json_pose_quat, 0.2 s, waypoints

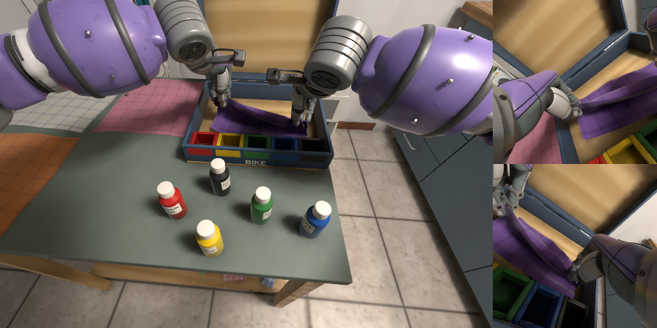R 594 -77 67, 1 0 -100, 100 -4 1, 0, tips 15 37 126, 20 52 126, 4 51 126, -13 47 122. L 631 101 82, 3 0 -100, -99 10 -3, 0, tips 15 -36 125, 21 -51 126, 5 -50 125, -12 -47 121. Base. Head 5 52. Camera 190 7 393, 61 5 -79, 9 -100 0
{"right": {"position": [0.594, -0.077, 0.067], "rotation": [0.005, 0.720, 0.694, 0.004], "gripper": 0.000, "thumb": [0.015, 0.037, 0.126], "index": [0.020, 0.052, 0.126], "middle": [0.004, 0.051, 0.126], "ring": [-0.013, 0.047, 0.122]}, "left": {"position": [0.631, 0.101, 0.082], "rotation": [0.010, -0.671, 0.741, -0.012], "gripper": 0.000, "thumb": [0.015, -0.036, 0.125], "index": [0.021, -0.051, 0.126], "middle": [0.005, -0.050, 0.125], "ring": [-0.012, -0.047, 0.121]}, "base": [0.000, 0.000, 0.000], "head": [0.088, 0.907]}

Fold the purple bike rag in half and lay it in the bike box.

{"right": {"position": [0.598, -0.080, 0.055], "rotation": [0.002, 0.726, 0.687, 0.001], "thumb": [0.017, 0.060, 0.117], "index": [0.019, 0.037, 0.121], "middle": [0.004, 0.044, 0.123]}, "left": {"position": [0.642, 0.097, 0.069], "rotation": [0.010, -0.670, 0.743, -0.013], "gripper": 0.001, "thumb": [0.017, -0.057, 0.117], "index": [0.020, -0.038, 0.121], "middle": [0.005, -0.045, 0.123], "ring": [-0.012, -0.048, 0.121]}, "head": [0.089, 0.907]}
